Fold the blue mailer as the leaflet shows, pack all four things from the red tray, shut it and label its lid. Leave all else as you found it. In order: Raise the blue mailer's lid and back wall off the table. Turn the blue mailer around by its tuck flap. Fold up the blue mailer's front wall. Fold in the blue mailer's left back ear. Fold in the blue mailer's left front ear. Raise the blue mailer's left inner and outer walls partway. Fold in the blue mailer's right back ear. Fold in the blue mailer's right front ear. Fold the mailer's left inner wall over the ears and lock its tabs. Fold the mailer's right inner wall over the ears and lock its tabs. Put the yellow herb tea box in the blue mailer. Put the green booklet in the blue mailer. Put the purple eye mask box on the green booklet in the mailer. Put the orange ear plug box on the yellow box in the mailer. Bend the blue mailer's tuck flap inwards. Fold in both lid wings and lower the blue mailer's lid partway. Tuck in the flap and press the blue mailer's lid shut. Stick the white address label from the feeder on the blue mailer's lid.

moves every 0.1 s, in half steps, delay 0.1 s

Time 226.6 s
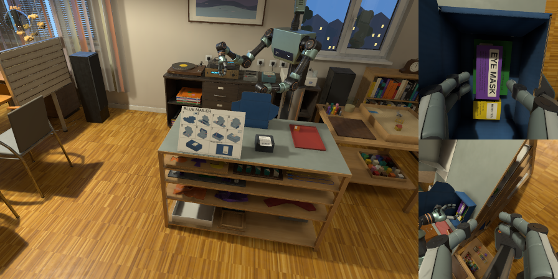C533 R536666771510585449456550575038t500472645i512527646m488527647e592654834 L593721687483599503518500598063t500541646i512460647m488460646e673667725

L546458496497504497500
L585470492498510493500
L606482490498510493500
L610494492500510494500
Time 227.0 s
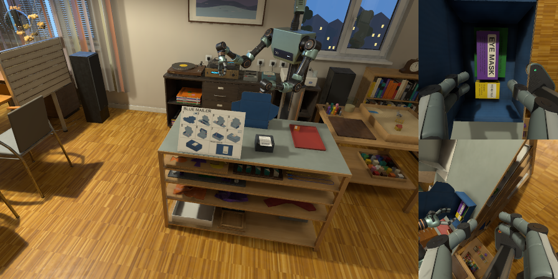C533 R536666772510585449456550575038t500472645i512527646m488527647e592654834 L605713686486599502522501598066t500543646i512459647m488459646e679670725

L608502491500508494500
L611504490499506496500
L607506488499506496500
L612508486499506496500
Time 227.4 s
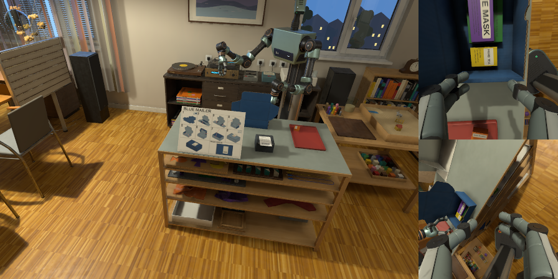C533 R536665771510585449456550575038t500472645i512527646m488527647e592654834 L632714684490600502528501596067t500543646i512459647m488459646e707673718

L608508485499506496500
L607510482499506496500
L606512478499506496500
L604514473498508493500
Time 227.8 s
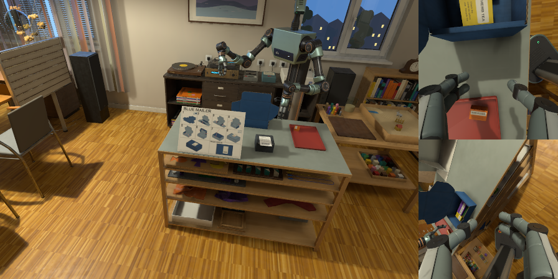C533 R537665771510585449456550575038t500472645i512527646m488527647e592654834 L653716680493600501532501595067t500543646i512459647m488459646e727666710

L601516468498508493500
L600518459499508496500
L586518444499508496500
L570516434498510493500
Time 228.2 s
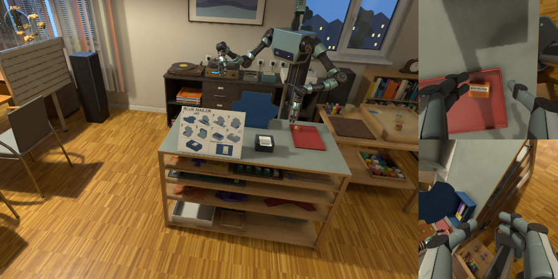C533 R537665771510585449456550575038t500472645i512527646m488527647e592654834 L674720672497600501538501593067t500543646i512459647m488459646e748645695

L540510456
L514502483
hold
hold
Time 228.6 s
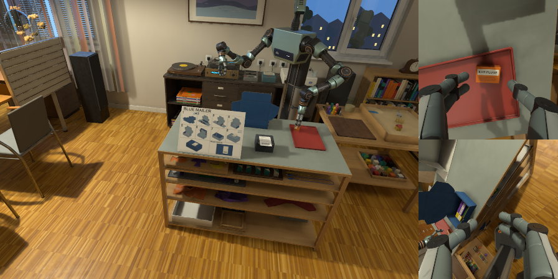C533 R537665771510585449456550575038t500472645i512527646m488527647e592654834 L681722664500600500541500591067t500543646i512459647m488459646e751634688

hold
hold
L501498503
L501498504
hold
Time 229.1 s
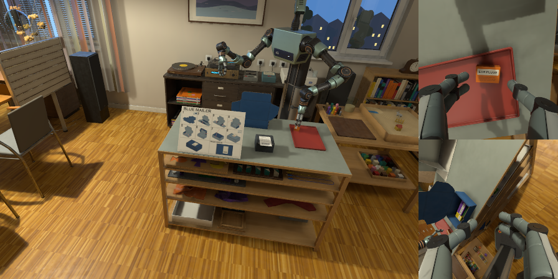C533 R537665771510585449456550575038t500472645i512527646m488527647e592654834 L681722664500600500541500591067t500543646i512459647m488459646e751634688

hold
hold
L502520501
L500540500
L499542502500498500500
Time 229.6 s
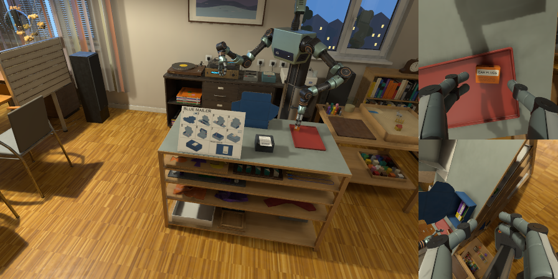C533 R537665771510585449456550575038t500472645i512527646m488527647e592654834 L681724664500600500541500591067t500543646i512459647m488459646e751637690

L501536504
L501528503
L499518502
L501506503
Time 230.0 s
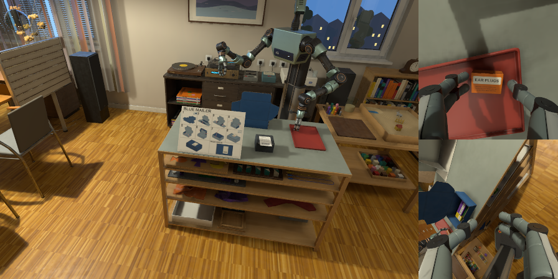C533 R537665771510585449456550575038t500472645i512527646m488527647e592654834 L681733665500600500540500592067t500543646i512459647m488459646e748648698

hold
L502498501
hold
Lt500496500i500504500m500504500
Lt500495500i500505500m500505500
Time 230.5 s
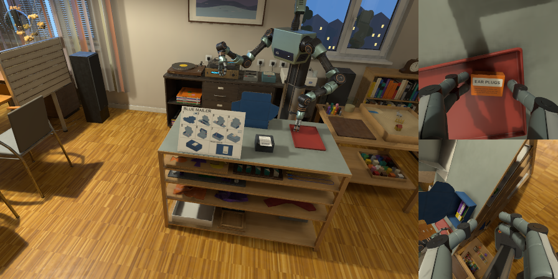C533 R537665771510585449456550575038t500472645i512527646m488527647e592654834 L681734665500600500540500592067t500543646i512459647m488459646e748648698

L500496500498502499500t500495500i500505500m500505500
Lt500495500i500505500m500505500
L502498501t500495500i500505500m500505500
Lt500495500i500505500m500505500
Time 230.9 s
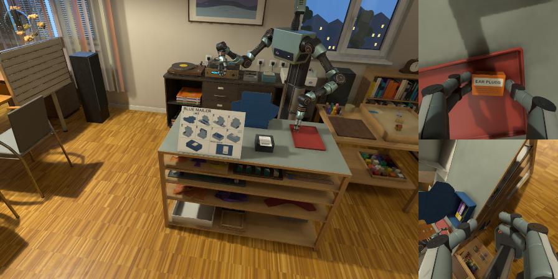C533 R537665771510585449456550575038t500472645i512527646m488527647e592654834 L681734664500600499541500591055t500537646i512464647m488464647e748648698

Lt500495500i500505500m500505500
Lt500498500i500501500m500501500
Lt500494498i500504499m500504499
Lt500490498i500507499m500507499
Lt500489498
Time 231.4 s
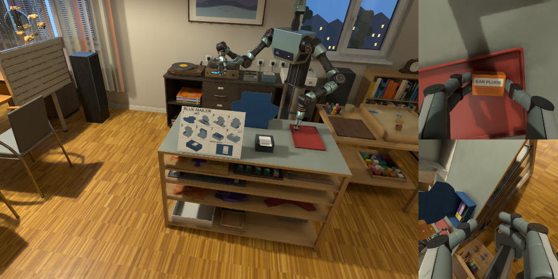C533 R537665771510585449456550575038t500472645i512527646m488527647e592654834 L681734664500600499541500591051t500535645i512466647m488466647e748648698

Li500508499m500508499
Li500509499
Lt500490498m500509499
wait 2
L501492503
L501484503
L502472501
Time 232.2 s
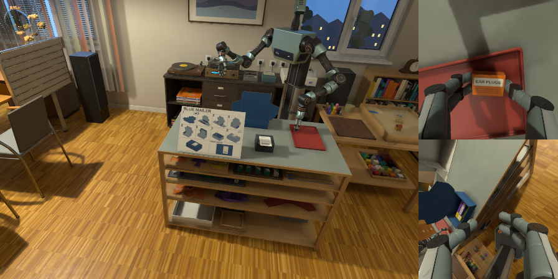C533 R537665771510585449456550575038t500472645i512527646m488527647e592654834 L681732664500600499541500591049t500534645i512467647m488467647e748647697

L498462506
L478460535500496500500
L457464562502492501500
L435466563500490500500
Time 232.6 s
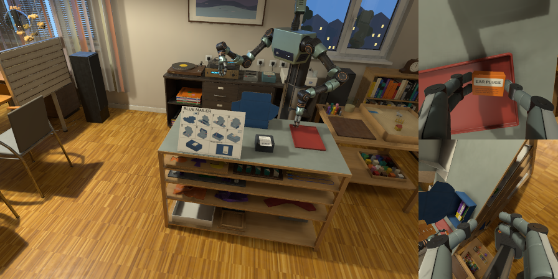C533 R537665771510585449456550575038t500472645i512527646m488527647e592654834 L676725671500600500538500592049t500534645i512467647m488467647e749646697

L421466550500490500500
L412468537500492500500
L407468528500492500500
L405470522500492500500
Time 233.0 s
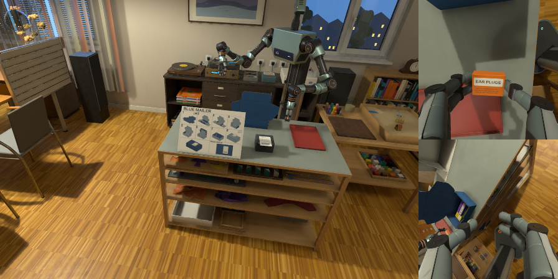C533 R537665771510585449456550575038t500472645i512527646m488527647e592654834 L658718679500600500532500595049t500534645i512467647m488467647e732664708

L403474519500492500500
L407478516500494500500
L403478513500494500500
L403480508497492501500
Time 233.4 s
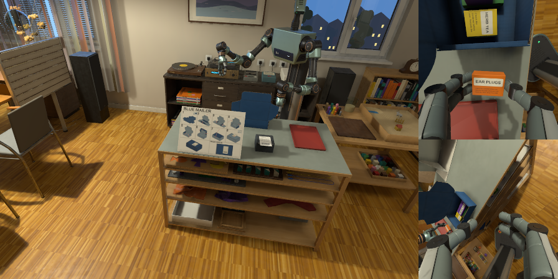C533 R536665771510585449456550575038t500472645i512527646m488527647e592654834 L637714682501600500527500596049t500534645i512467647m488467647e705673718

L403486508497492501500
L405498507500490500500
L412508507500488500500
L448508506
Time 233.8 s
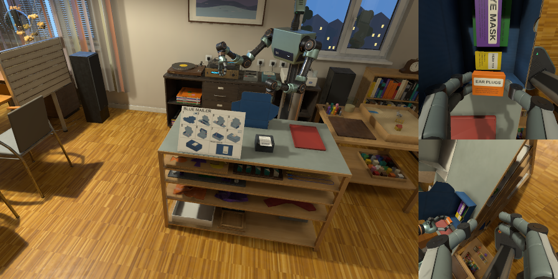C533 R536665771510585449456550575038t500472645i512527646m488527647e592654834 L618713683501600500521500598049t500534645i512467647m488467647e687672722

hold
L504498501499498502500
hold
L503498499499500502500
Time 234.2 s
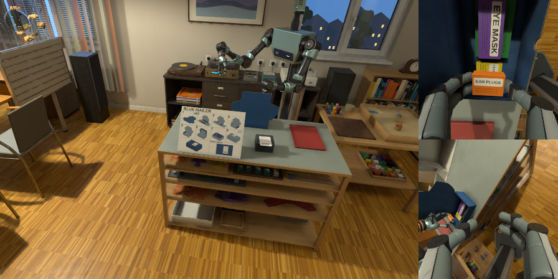C533 R537665771510585449456550575038t500472645i512527646m488527647e592654834 L614714684500600500518500598049t500534645i512467647m488467647e681670724

hold
L502502501
L502522501
L502542501
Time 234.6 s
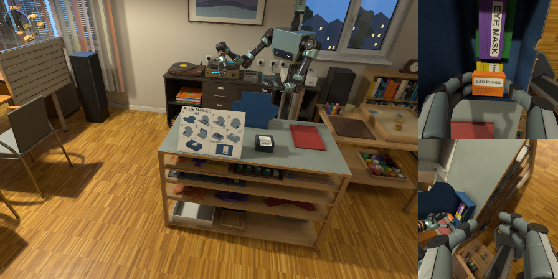C533 R536666771510585449456550575038t500472645i512527646m488527647e592654834 L613716683500600499518501598049t500534645i512467647m488467647e681671724

L504552501500502500500
L502550501
L502540501
L502524501
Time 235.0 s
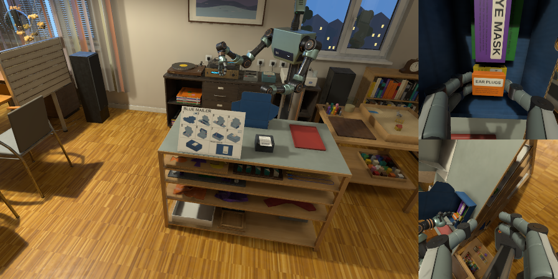C533 R537665771510585449456550575038t500472645i512527646m488527647e592654834 L613726683500600500519500598049t500534645i512467647m488467647e682671724

L502512501
L502504501
L502500501
hold
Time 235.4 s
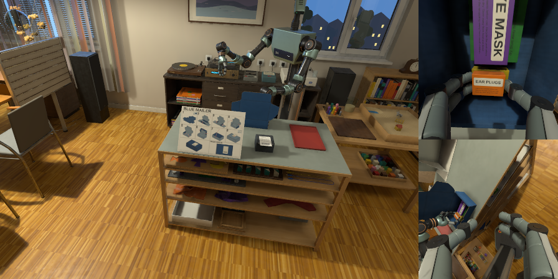C533 R536665771510585449456550575038t500472645i512527646m488527647e592654834 L613728683500600499519501598049t500534645i512467647m488467647e682671725

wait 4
L503498499
hold
hold
hold
Lt500495499i500504499m500504499
Lt500499500i500501500m500501500
Lt500501500i500498500m500498500
Lt500503500i500497500m500497500
Lt500504500i500496500m500496500
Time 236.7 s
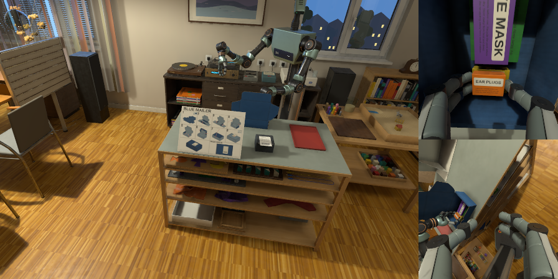C533 R536665771510585449456550575038t500472645i512527646m488527647e592654834 L613728683500600499519501598053t500536646i512465647m488465647e682671724

Lt500506500i500494500m500494500
Lt500504500i500496500m500496500
hold
hold
hold
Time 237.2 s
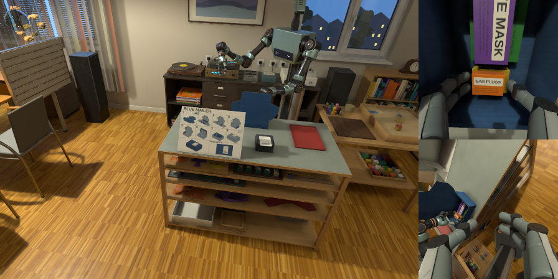C533 R536665771510585449456550575038t500472645i512527646m488527647e592654834 L613728683500600499519501598063t500541645i512460647m488461647e682671724

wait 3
L502496501
L502492501
L502484501
L502470501
L502450501
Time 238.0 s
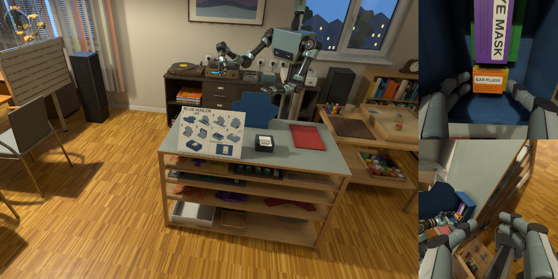C533 R536665771510585449456550575038t500472645i512527646m488527647e592654834 L614725683500600499519501598063t500541645i512460647m488461647e682671724

L502452501
L502472501
hold
hold
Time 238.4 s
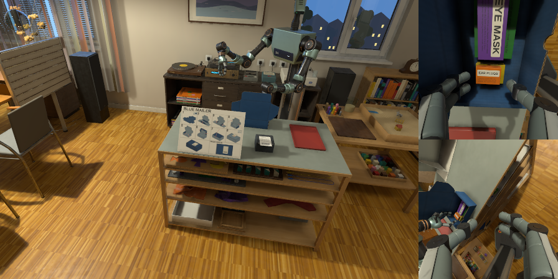C533 R536665771510585449456550575038t500472645i512527646m488527647e592654834 L614719683500600499519501598063t500541645i512460647m488460647e682671724

hold
R511502493489484507500t500505500i500495500m500495500 L502488501t500492500i500508500m500508500
R517504487479468512500 L503476505502502501500t500488500i500512500m500512500
R518506483474460515500t500505500m500495500 L502474526506508508500t500488500i500512500m500512500
R518506483472460514500t500505500i500495500m500495500 L499478548512516516500t500488500i500513500m500512500
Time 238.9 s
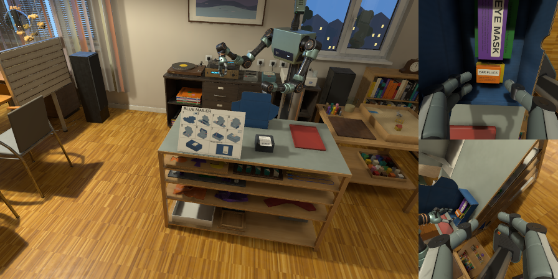C533 R538666769514581443443554562030t500476645i512523646m488523647e593656836 L614716684499600500520500598047t500533646i512468647m488468647e683671724

R520506483474460515500t500507498i500495499m500494499 L502482559517520520500t500497500i500502500m500501500
R518506483474460515500t500502500i500497500m500498500 L502480559518520523500t500491498i500507498m500507498
R519508481474462515500t500507498i500495499m500495499 L500482557516520522500t500497500i500504500m500504500
R519506481474460515500t500499501i500500501m500501500 L500484559516520522500t500495500i500505500m500505500
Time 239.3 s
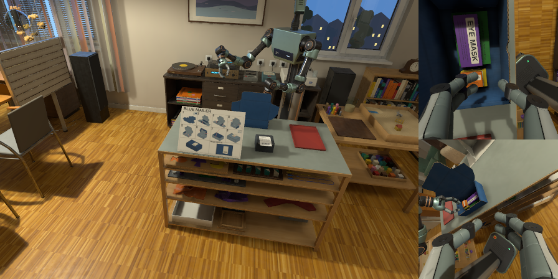C533 R542668766523572434425556535020t500481645i512519646m488518646e594657837 L613712695487599511532494594033t500526645i512475647m488474647e688673727

R518506483474460515500 L500482559517520520500i500504501m500504501
R516506482474462515500 L500482557517520520500t500493498i500506498m500505498
R517506480474462515500i500501500 L500482557516520522500t500483493i500514495m500513495
R519504481474460515500 L500484557516520522500t500500501i500501500m500501500
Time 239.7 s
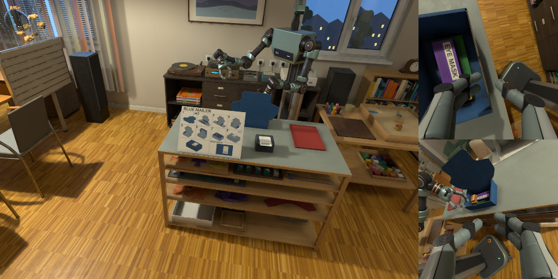C533 R546670761538560430413549496021t500481645i512518647m488519646e593656835 L612708709473592527550490586019t500518644i512482646m488481646e696676732

R519506481474460515500 L500482559517520520500i500497502
R516506482476464515500 L500482559517520520500t500509504
R512502489484478510500 L500482559518520523500
L500484552517518520500
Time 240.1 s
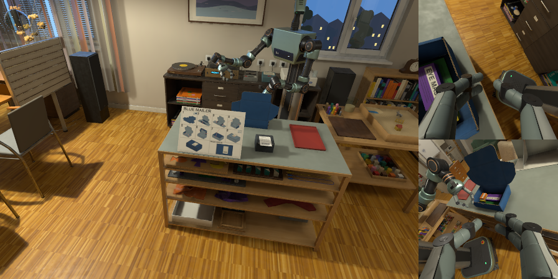C533 R549671757550553432414538466021t500480645i512519647m488519646e591653831 L611705721465585540562489578019t500519645i512483647m488482646e699676735

R504498501500498500500 L500490532509512511500i500499500
L502496513
hold
hold
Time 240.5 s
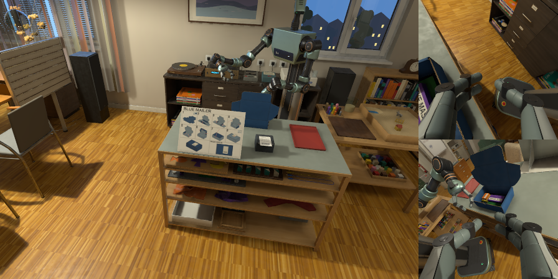C533 R550671757552552432415536462021t500480645i512519647m488519646e591652830 L611703728461578549570490571021t500520646i512481647m488482646e701677737

hold
hold
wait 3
B501498503
B505494512
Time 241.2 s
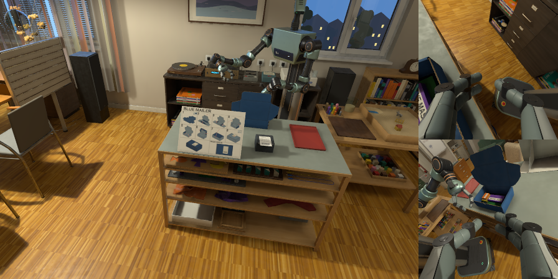C533 R550671757552552432415536462021t500480645i512519647m488519646e591652830 L611703728461578549570490571021t500520646i512481647m488482646e701677737

R502498501 B511488525
B517482537
B522476548
B527471558
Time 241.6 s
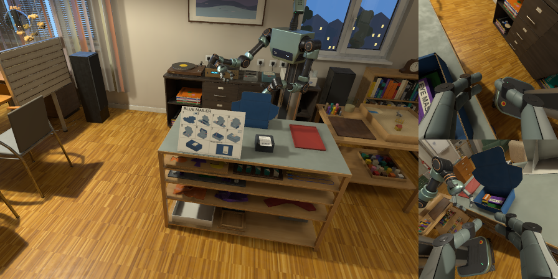C533 R548671749556552436417536457021t500480645i512519647m488519646e584652825 L611703725458578547565490576021t500520646i512481647m488482646e699677740

B531469565
B533467571
B534465575
L504498499 B536464578
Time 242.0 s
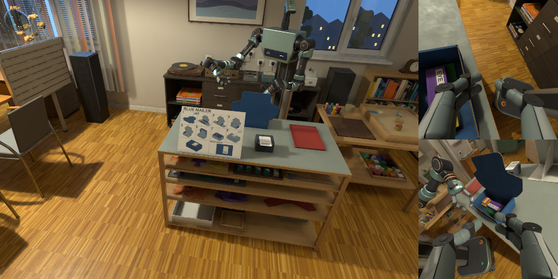C533 R542671727568552448427536442021t500480645i512519647m488519646e564652808 L609703715450578538549490587021t500520646i512481647m488482646e693677747

B536465576
B533466572
B529469565
L504498501499500502500 B526473556
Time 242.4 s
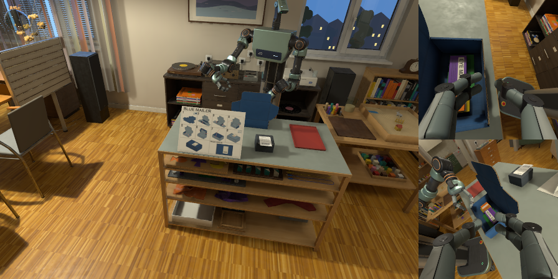C533 R543671700578552465443536427021t500480645i512519647m488519646e545652783 L610703703443578525528489595021t500520646i512481647m488482646e685677754

B522478547
L506498502 B516483536
B510489525
B505495512
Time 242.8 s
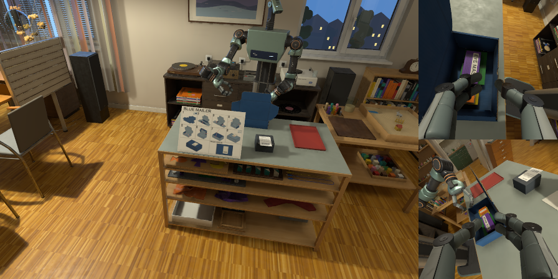C533 R546671683582552477454536419021t500480645i512519647m488519646e536653766 L612703696439578517514490599021t500520646i512481647m488482646e680677757

hold
hold
hold
hold
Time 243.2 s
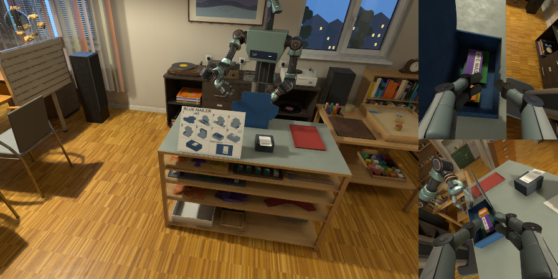C533 R548671680583552478456536418021t500480645i512519647m488519646e535653763 L613703695439578515512490599021t500520646i512481647m488482646e679677758

hold
R510498495483490494500 L493516516498502512500
R523496488465480491500 L488534532496504524500
R530494487459476489500 L488542538495504528500
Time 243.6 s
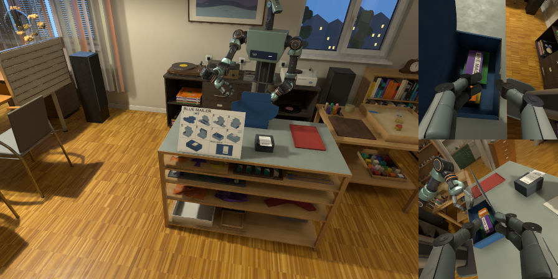C533 R548671680584550478458533415021t500480645i512519647m488519646e536652763 L612704696437576515513491599021t500520646i512481647m488481646e680677759

R530494485459478489500 L486540537495504528500
R528496484459478489500 L484540535495504528500
R524496485461478490500 L485538533496504526500
R516496490475486494500 L491524522497502516500
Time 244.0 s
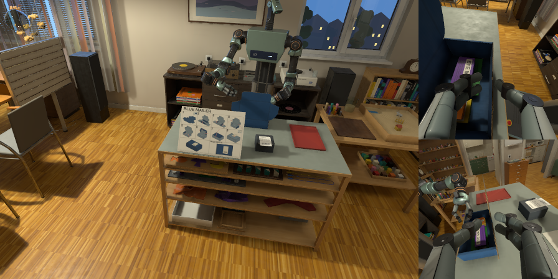C533 R554670676591536480476508403021t500480645i512519647m488519646e537649759 L609713704423562515517497598021t500520646i512481647m488481646e684677768

L498504508498500506500
L501498503
hold
hold
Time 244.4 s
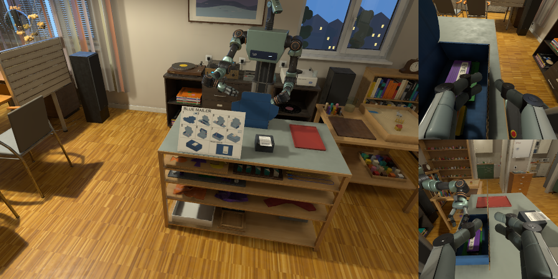C533 R556670675593531482482498402021t500480645i512519647m488519646e538647756 L607716706419556515518500598021t500520646i512481647m488481646e685677771

hold
R523504495503500499500 L500514500
R544510489507500498500 L499528497
R552514490 L499532497
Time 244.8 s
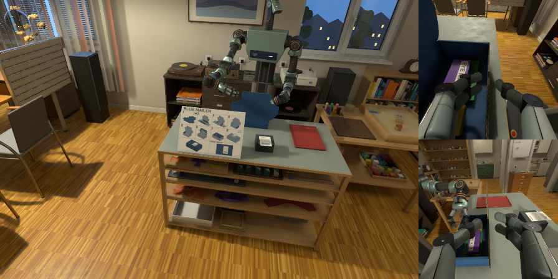C533 R559671674594531483482500402021t500480645i512519647m488519646e538647756 L607718706419556515518500598021t500520646i512481647m488481646e685677771

R542512493 L502528501
R530508497 L501520503
R516500501 L499510502
R508500502
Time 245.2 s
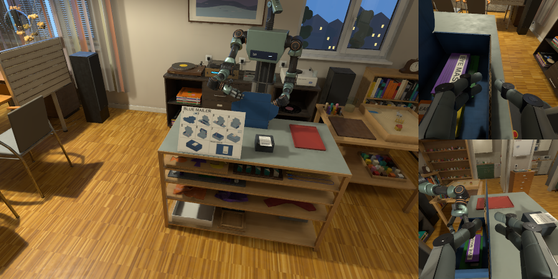C533 R567673672594531483482501402021t500480645i512519647m488519646e544649755 L607724706419556515518500598021t500520646i512481647m488481646e684677770

hold
hold
L502498501
Rt500504500i500496500m500497500 Lt500495500i500505500m500504500
Rt500505500i500495500m500496500 L503498503500498500500t500494500i500506500
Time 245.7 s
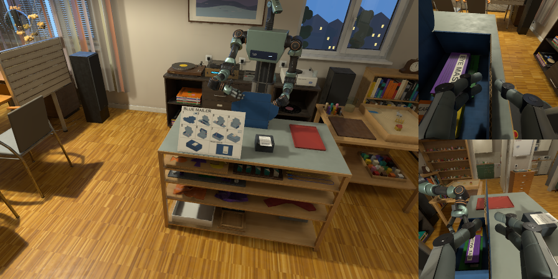C533 R568673672594531483482501402021t500480645i512519647m488519646e544649755 L607724706419556515518500598021t500520646i512481647m488482646e684677770

Rt500505500i500495500m500496500 L503498503m500505500
Rt500505500i500495500m500496500 Lt500494500i500506500m500505500
Rt500505500i500495500m500496500 Lt500494500i500506500m500505500
Rt500505500i500495500m500496500 Lt500494500i500506500m500505500
